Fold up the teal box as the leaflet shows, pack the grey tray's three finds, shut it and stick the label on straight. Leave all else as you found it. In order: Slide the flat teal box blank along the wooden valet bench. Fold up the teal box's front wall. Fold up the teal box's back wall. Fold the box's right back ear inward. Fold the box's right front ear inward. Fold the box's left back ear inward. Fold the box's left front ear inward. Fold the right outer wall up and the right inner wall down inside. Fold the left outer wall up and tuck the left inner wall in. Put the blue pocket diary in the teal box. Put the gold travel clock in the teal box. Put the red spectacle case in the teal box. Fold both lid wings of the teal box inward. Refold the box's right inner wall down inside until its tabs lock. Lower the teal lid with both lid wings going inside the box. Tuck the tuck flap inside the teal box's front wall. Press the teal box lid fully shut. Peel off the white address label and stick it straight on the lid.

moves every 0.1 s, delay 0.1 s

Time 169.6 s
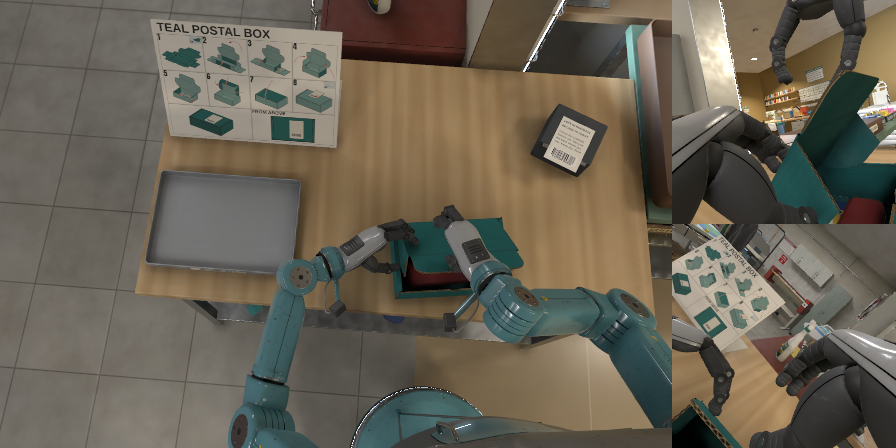C572 R546753323491594533475466591051t515514624i521579625m504580625e619756288 L532779325577564500454556431049t516485624i521421625m504421625e467769241

hold
hold
R500500500500500500500 L493503503494497497500t500502500i500501500m500497500
L487506506488494494500t500508500i499494500m500492500
L484507508486492493500t500513500i499486500m500487500
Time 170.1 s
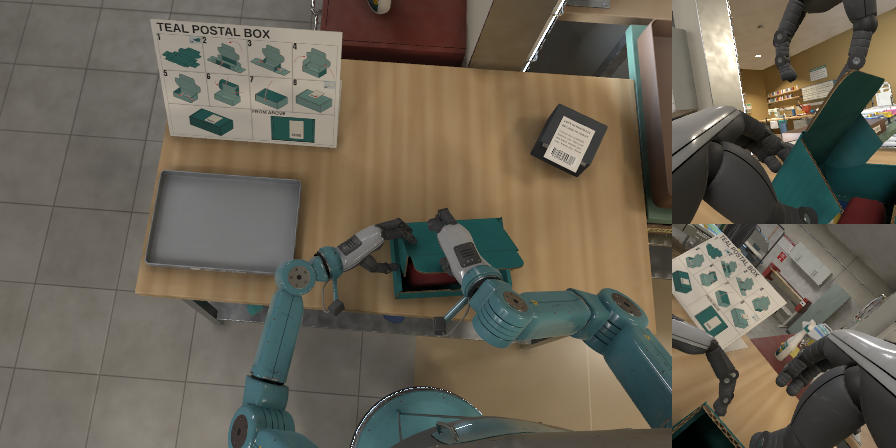C572 R546753322491594533475466591051t515514624i521579625m504580625e618756287 L531780326579561499458553427051t515486624i521421625m504420625e467769241

L485507508486492493500t500517500i499480499m500484500
L485507508486492493500t500516500i500482499m500482500
L486507507485492493500t500518497i501483497m500482498
L488508506485492493500t500519494i501484494m500482495e495497499
L491508505486493493500t500516493i501483491m500483492e496497499
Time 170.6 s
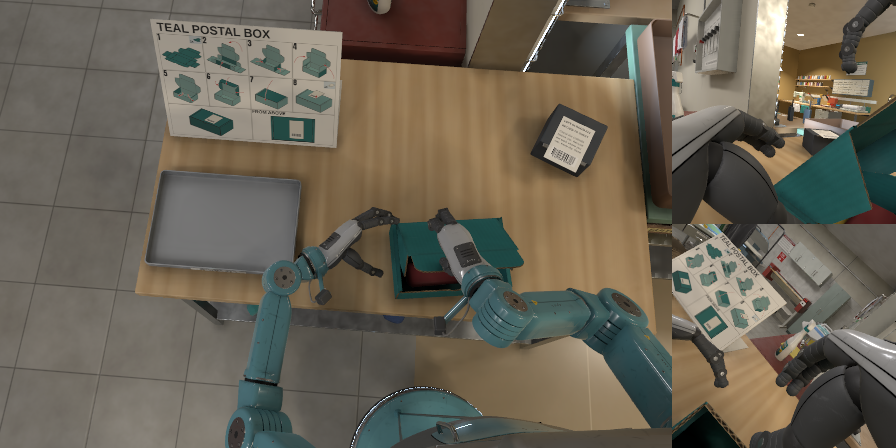C572 R546753322491594533475466591051t515514624i521579625m504580625e618756287 L523783329587550496475536410096t515510623i521395624m504395624e466769240

Rt499500500 L494509505486493493500t499515492i500486491m500487492e498499498
L498509504486492493500t498509495m500492495e499501497
L502510502486492493500t497505497i500496498
L504510501486492493500t501501498
L505511501485492493500
